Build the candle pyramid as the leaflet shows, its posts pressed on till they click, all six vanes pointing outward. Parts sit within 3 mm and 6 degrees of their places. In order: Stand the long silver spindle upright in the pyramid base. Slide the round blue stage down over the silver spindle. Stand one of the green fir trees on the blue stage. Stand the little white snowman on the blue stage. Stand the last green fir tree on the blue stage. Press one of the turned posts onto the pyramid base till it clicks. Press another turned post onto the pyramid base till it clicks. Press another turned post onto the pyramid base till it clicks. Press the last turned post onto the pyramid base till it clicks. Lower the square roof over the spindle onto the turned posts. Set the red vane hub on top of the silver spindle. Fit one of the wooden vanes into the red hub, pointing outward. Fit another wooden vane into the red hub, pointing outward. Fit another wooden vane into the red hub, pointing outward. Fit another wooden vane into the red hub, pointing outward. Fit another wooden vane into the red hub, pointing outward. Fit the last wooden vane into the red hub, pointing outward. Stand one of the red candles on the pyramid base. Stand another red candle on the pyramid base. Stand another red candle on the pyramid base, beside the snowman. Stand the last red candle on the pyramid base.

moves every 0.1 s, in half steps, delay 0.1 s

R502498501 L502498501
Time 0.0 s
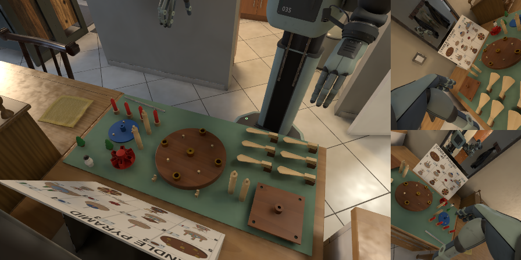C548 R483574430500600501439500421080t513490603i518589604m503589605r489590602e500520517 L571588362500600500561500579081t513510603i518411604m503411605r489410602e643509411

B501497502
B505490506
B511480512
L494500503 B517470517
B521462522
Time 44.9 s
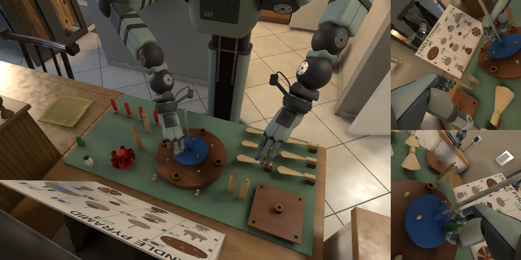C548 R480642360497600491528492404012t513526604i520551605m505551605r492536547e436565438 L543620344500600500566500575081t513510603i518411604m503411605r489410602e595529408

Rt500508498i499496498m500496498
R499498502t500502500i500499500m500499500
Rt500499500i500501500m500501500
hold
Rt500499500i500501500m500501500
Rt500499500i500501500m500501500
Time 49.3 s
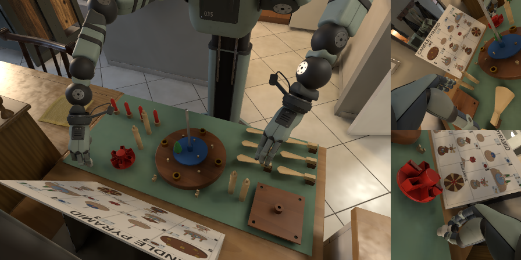C548 R409649355479597492516495401011t512525605i520548606m505549606r492534555e423572447 L543620344500600500566500575081t513510603i518411604m503411605r489410602e595529408

Rt502510497i499496498m500496498r500500498
R501494503t502513495i499494497m500495497
R503476504t501510497i499495498m500496498r500500498
R503452506t501509497r500500498e492476507
R514434517500494500500m499495498r500500498e481462519
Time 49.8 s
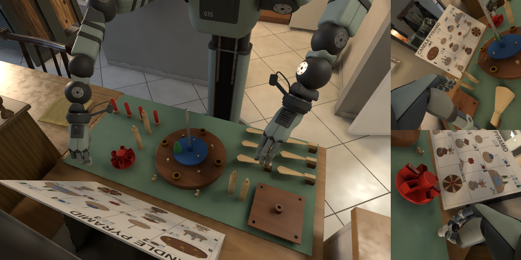C548 R410644355479597492516495401008t513528604i520548605m506549605r492534553e422569448 L543620344500600500566500575081t513510603i518411604m503411605r489410602e595529408

R529428531500488500500r500500498
R550436550501478498500
R570450567501468498500r500500498
R577456576501464498500t502510497i498494498r500500498
R578458578501464498500r500500498
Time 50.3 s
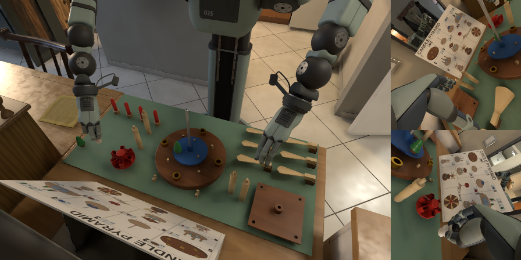C548 R424629369482598488538495407008t513528604i520548605m505549605r492534550e412555462 L543620344500600500566500575081t513510603i518411604m503411605r489410602e595529407

R579460577502464496500r500501498e479476548
R581462573504462497500e485480540
R590468560504460497500e496482520
R600478542501458498500
R604500513501458498500t501510497r500501499
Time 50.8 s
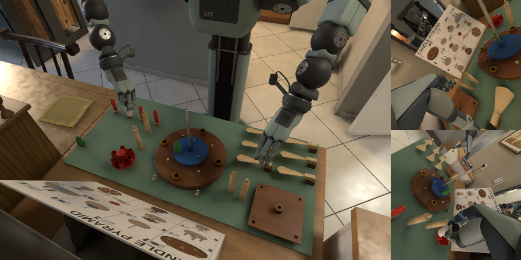C548 R448620386489598483568495427008t513528604i520548605m505549605r492535548e409549471 L543620344500600500566500575081t513510603i518411604m503411605r489410602e594529408

R607514487502458496500t500508497i499495498
R606526468502460496500t500506499i499496499m501497499
R602530462502464496500e556524417
R602530462501464498500t501507498e564530419
R599528465501466498500t501509497i499495498m500496498
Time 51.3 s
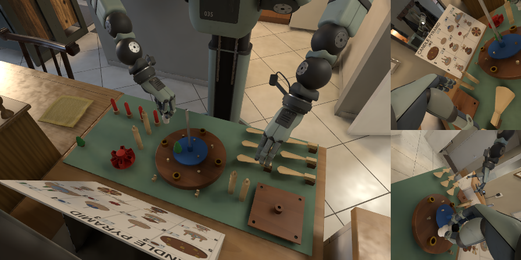C548 R478627377498599483590495457009t513527604i520548606m506549605r492536547e423552450 L543620344500600500566500575081t513510603i518411604m503411605r489410602e594529408

R588526468499468497500t501510497m499495498
R573526474499474497500t501511497i499494498
R544528485499484497500
R516526495t501510497
R502516501500498500500m500495497
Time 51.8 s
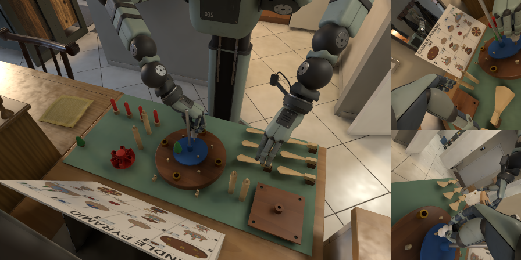C548 R494635371503599483597493476008t513528604i520548605m505549605r492536547e436559439 L543620344500600500566500575081t513510603i518411604m503411605r489410602e595529408

hold
hold
hold
R499498502
R497498501501500498500
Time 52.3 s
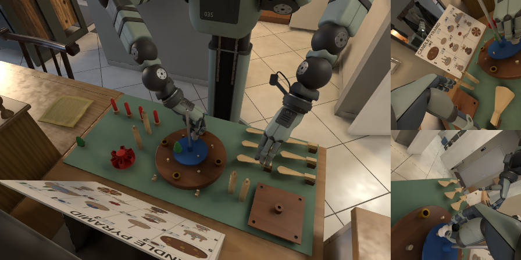C548 R494636371502599484597494476008t513528604i520548605m505549605r492536547e437559438 L543620344500600500566500575081t513510603i518411604m503411605r489410602e595529408

R496498500502500496500
R495498502505500496500
R495498502505500496500
R497502501504500497500
R497504501
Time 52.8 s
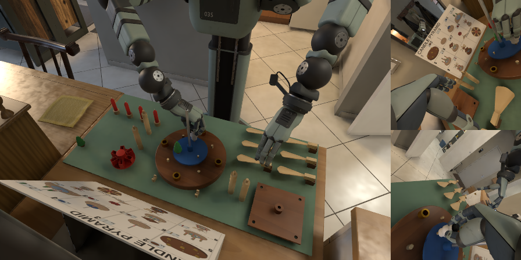C548 R493636370506599487597491476008t513528604i520548605m505549605r492536547e437560438 L543620344500600500566500575081t513510603i518411604m503411605r489410602e595529408

R498508504501500498500
R498510504
R498510504
R499510502
R499498502
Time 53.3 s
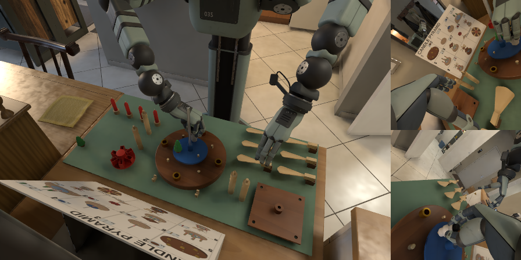C548 R493637370507599487597490476008t513528604i520548605m505549605r492536547e437562438 L543620344500600500566500575081t513510603i518411604m503411605r489410602e595529408

hold
hold
hold
hold
hold
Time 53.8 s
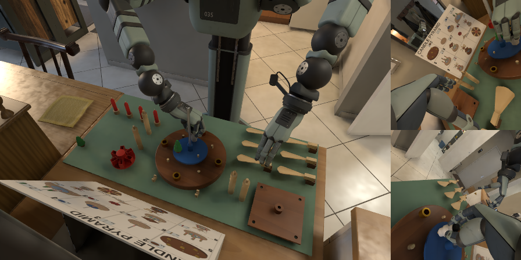C548 R493637370506599488597491476008t513528604i520548605m505549605r492536547e437561438 L543620344500600500566500575081t513510603i518411604m503411605r489410602e595529408

R498498504
R498494504
R500490504
R502492505497500501500
R503496504496500500500
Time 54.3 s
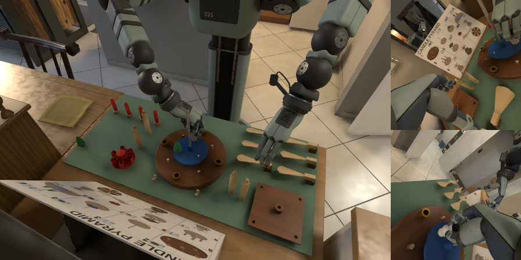C548 R493636371506599487597491476008t513528604i520548605m505549605r492536547e437560438 L543620344500600500566500575081t513510603i518411604m503411605r489410602e595529408

R501502503
R498506504
R498508504
R498508504
R499508502
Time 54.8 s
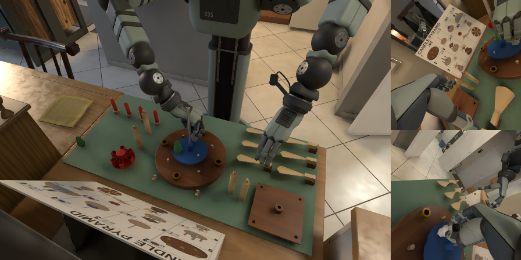C548 R494637371507599485597490476008t513528604i520548605m505549605r492536547e436561438 L543620344500600500566500575081t513510603i518411604m503411605r489410602e595529408

R498510504
R498498504
hold
hold
hold
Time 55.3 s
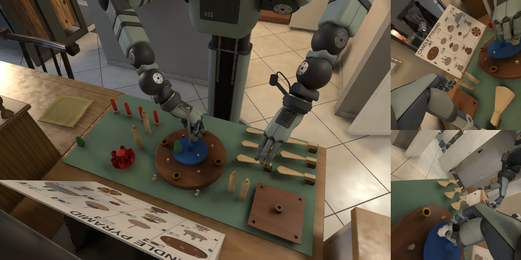C548 R494637370506599486597490476008t513528604i520548605m505550605r492536547e436561438 L543620344500600500566500575081t513510603i518411604m503411605r489410602e594529408

hold
Rt500509497i498493497m501495498
R498498504
R498492504
hold
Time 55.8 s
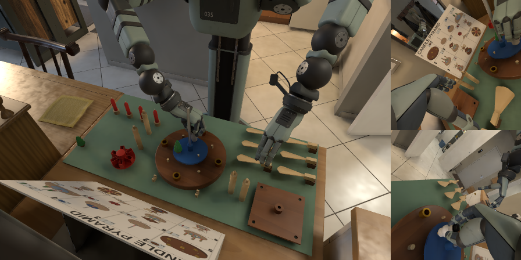C548 R493637371506599486597490476008t512527604i519547605m506550605r492536547e436561438 L543620344500600500566500575081t513510603i518411604m503411605r489410602e595529408

R498498504i499495498
R497504505t501507498i500497499m499497499
R498506504t502507498
R498508504
R498508504m500496499
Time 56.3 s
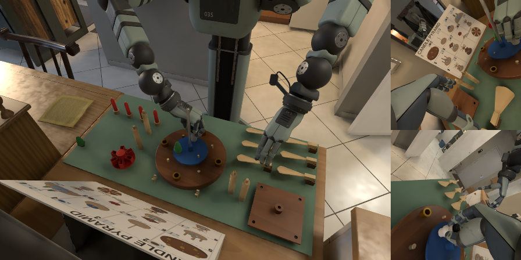C548 R493638371506599486597490476008t512527604i520547605m505550605r492536547e436561438 L543620344500600500566500575081t513510603i518411604m503411605r489410602e595529408

R499506502
R499506502
hold
R500502504
hold
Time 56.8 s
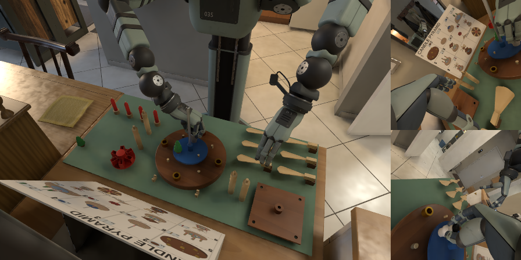C548 R493639371506599486597490476008t513527604i520547605m505550605r492536547e436562438 L543620344500600500566500575081t513510603i518411604m503411605r489410602e595529408

R499502502
Rt501508498i499495498m500496498
Rt501509498m500495498
Rt500505499i499497499m500497499
R498500504t500501500i499500500m500499500
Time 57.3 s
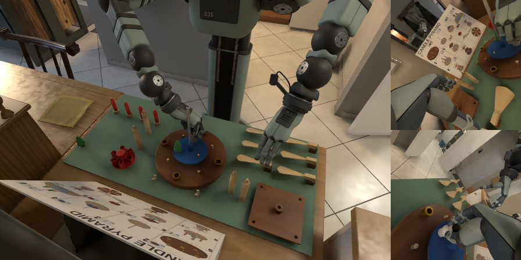C548 R493639371506599486597490476008t513527604i520547605m506550605r492536547e436562438 L543620344500600500566500575081t513510603i518411604m503411605r489410602e595529408

R498498504t500499500i500501500m500501500
Ri500501500m500501500
Rt500499500i500501500m500501500
Rt500499500i500502500m500502500
Rt500495500i500505500m500505500
